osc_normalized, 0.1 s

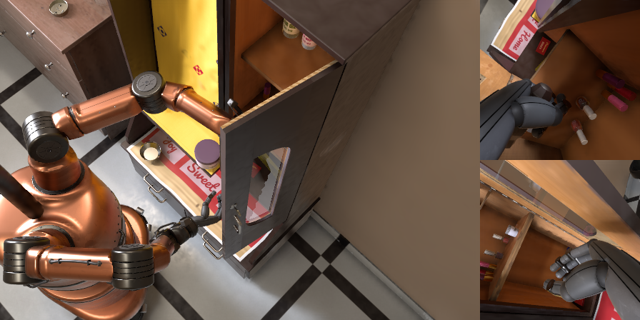R 512 58 914, 28 96 8, 86 -21 -46, 13, tips 12 27 104, 18 52 105, 3 52 105, -11 53 103. L 671 261 1053, 68 71 -20, 18 10 98, 0, tips 28 -56 86, 19 -33 58, 4 -30 57, -6 -24 61. Camera 537 -463 2425, 3 39 -92, 100 -1 3

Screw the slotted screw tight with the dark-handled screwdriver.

[0.000, 0.000, 0.000, 0.000, 0.000, 0.000, 0.68, 0.000, 0.000, 0.000, 0.000, 0.000, 0.000, 0.000, 0.000, 0.000, 0.000, 0.000, 0.000, -0.003, -0.003, 0.051, 0.162, -0.168, 0.007, 1.00, 0.000, 0.000, 0.000, 0.000, 0.000, 0.000, 0.000, 0.000, 0.000, 0.000, 0.000, 0.000]
